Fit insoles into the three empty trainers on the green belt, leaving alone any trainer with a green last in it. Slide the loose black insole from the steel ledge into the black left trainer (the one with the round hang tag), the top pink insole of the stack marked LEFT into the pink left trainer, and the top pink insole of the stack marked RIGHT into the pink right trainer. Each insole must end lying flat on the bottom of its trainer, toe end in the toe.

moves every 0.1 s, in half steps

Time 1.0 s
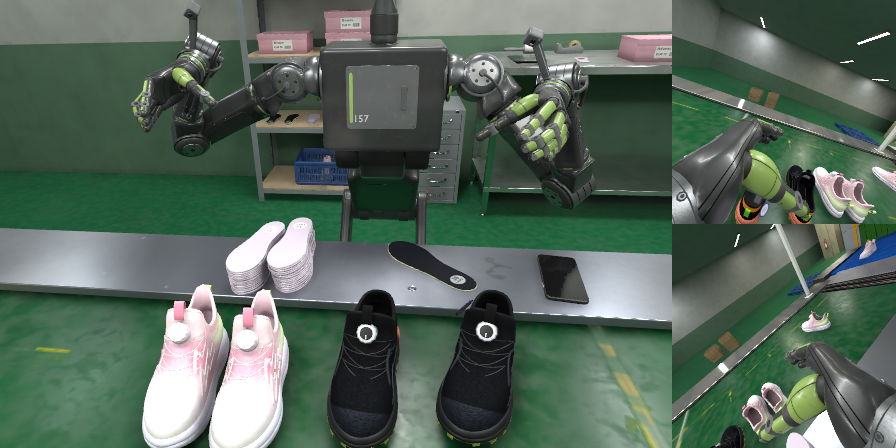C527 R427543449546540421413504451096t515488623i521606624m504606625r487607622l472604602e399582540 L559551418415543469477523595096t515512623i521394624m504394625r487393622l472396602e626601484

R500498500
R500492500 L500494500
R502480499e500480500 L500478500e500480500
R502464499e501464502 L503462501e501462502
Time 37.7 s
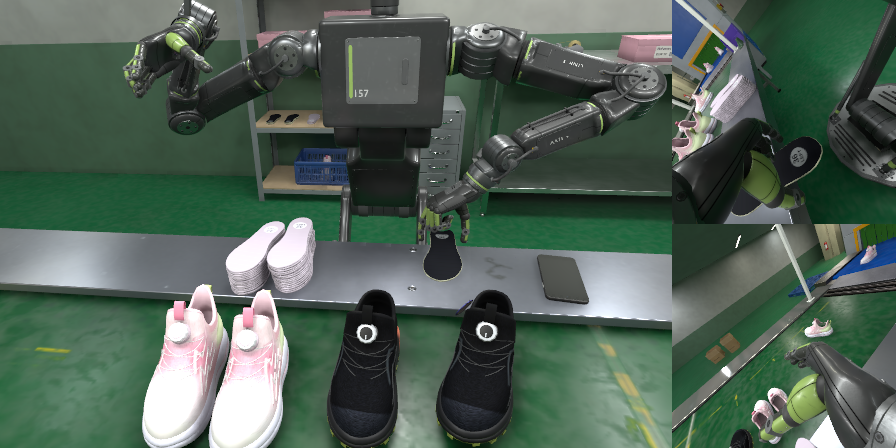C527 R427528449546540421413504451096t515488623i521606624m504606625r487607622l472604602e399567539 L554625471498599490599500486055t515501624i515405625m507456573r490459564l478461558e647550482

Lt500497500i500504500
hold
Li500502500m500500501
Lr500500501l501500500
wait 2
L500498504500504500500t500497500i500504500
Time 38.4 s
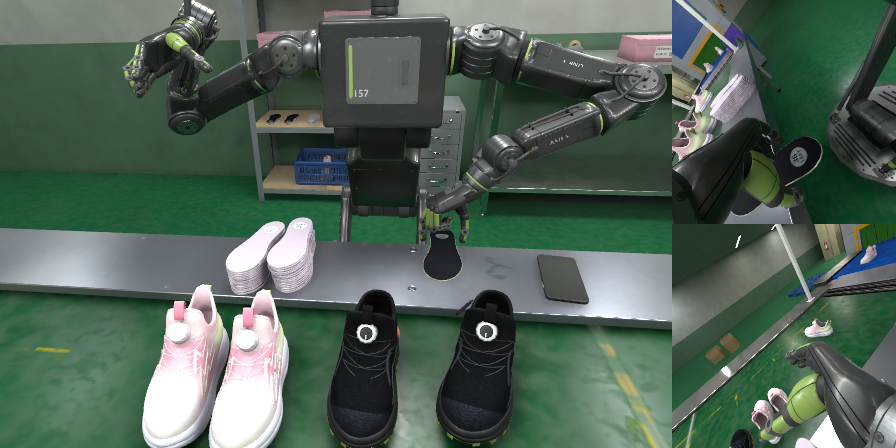C527 R427528449546540421413504451096t515488623i521606624m504606625r487607622l472604602e399567539 L554625471498599490599500486049t515497624i515410625m507456574r491459566l479461559e647550482

L499498510500506500500t500496500i500505500m500500498r500500498l500500499
L500500507500504500500t500494500i500506500m499500500r499500500l500500501
Lt500495500i500506500
Lt500495500i500505500m500500501l500500501
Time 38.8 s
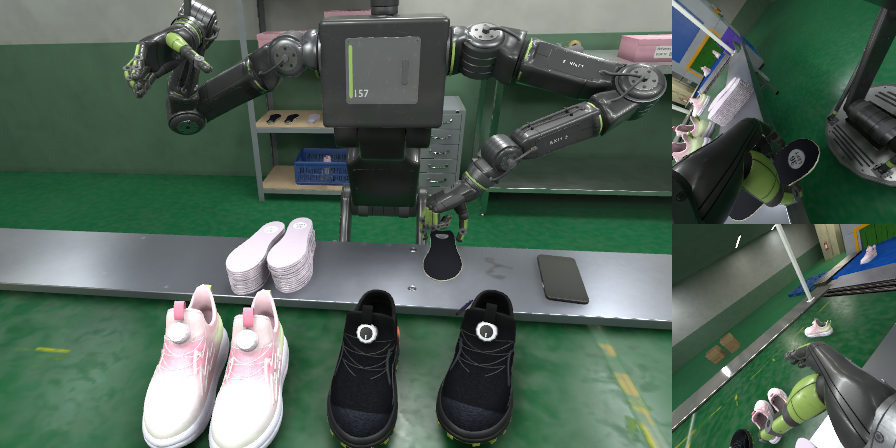C527 R427528449546540421413504451096t515488623i521606624m504606625r487607622l472604602e399567539 L554625473498599490599500483041t515492624i515416625m506456574r490459566l479461560e647550482

L500498500t500495500
Lt500497500i500503500m500500499r500500499l500500499
Lt500498500m500500498r500500498l500500498
L503498508i500504500m500500497r500500497l500500497
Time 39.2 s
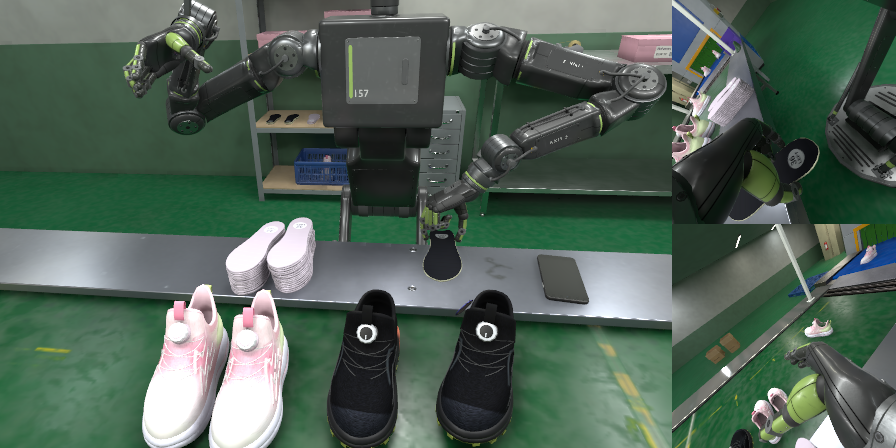C527 R427528449546540421413504451096t515488623i521606624m504606625r487607622l472604602e399567539 L553625473498599490599500483038t515490624i515418625m506456574r490459566l479461560e647550482

L502498515
L503500519i500503500m500500498
L503500517
L502500511
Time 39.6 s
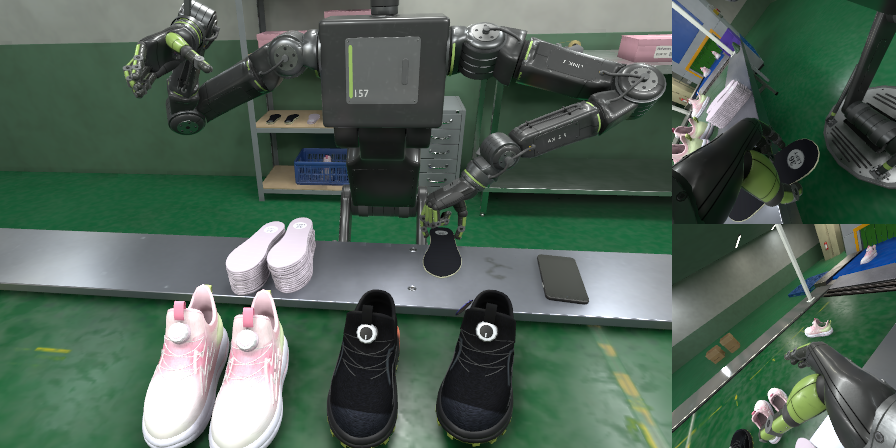C527 R427528449546540421413504451096t515488623i521606624m504606625r487607622l472604602e399567539 L554625476498599490599500483038t515490624i515419625m506456571r490460563l478461557e648550483

hold
hold
hold
Lt500498500i500501500
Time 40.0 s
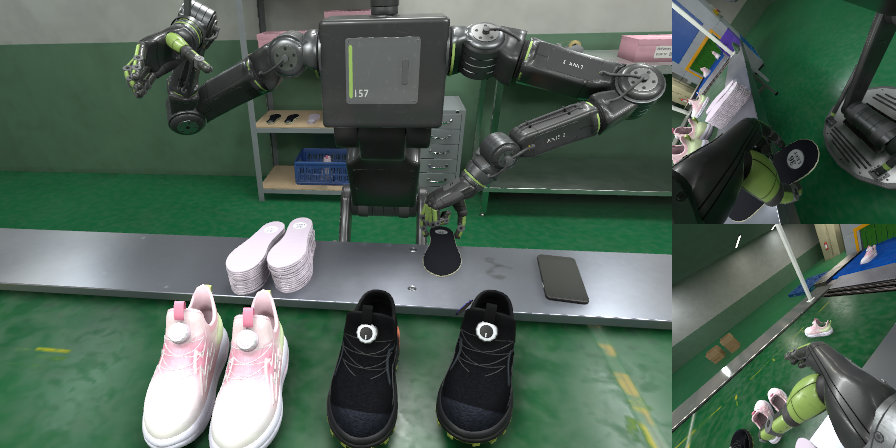C527 R427528449546540421413504451096t515488623i521606624m504606625r487607622l472604602e399567539 L554625477498599490599500483038t515490624i515419625m506456570r490460563l478461557e648550484

Lt499500500i500499500
Lt500502500i500498500
Lt500505500i500496500
Lt500510500i500490500m500500501r500500501l500500501
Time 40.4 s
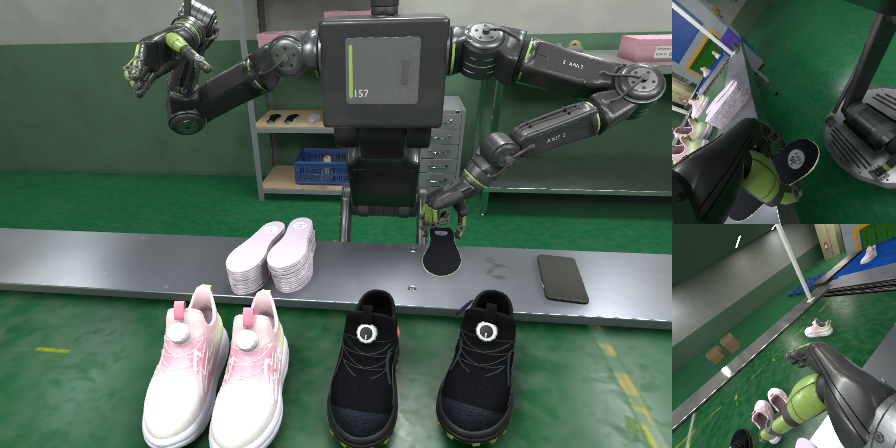C527 R427528449546540421413504451096t515488623i521606624m504606625r487607622l472604602e399567539 L554625476498599490599500483041t515492624i515417625m506456570r490460563l478461557e648550484

Lt500507500m500500502r500500502
Lm500500503l500500502
Lr500500502
L500500496t500502500i500498500m500500502l501500501
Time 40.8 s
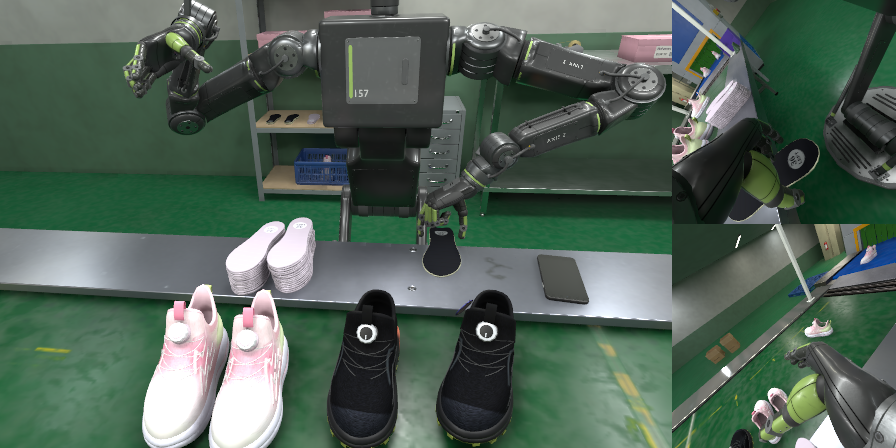C527 R427528449546540421413504451096t515488623i521606624m504606625r487607622l472604602e399567539 L554625476498599490599500483053t515499624i515408625m506456573r490460565l478461559e648550484

L498502485500502500500
L497506476e491498482
L496506474500502500500e490498480
L495506477e492500484
